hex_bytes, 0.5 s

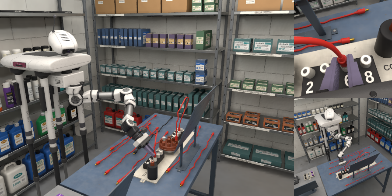R 32 749 1245, 69 63 -36, -47 1 -88, 15. Base. Camera 835, 0 31 95, 100 1 0

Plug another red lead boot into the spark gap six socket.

8368098007FE71A802FF0800800800
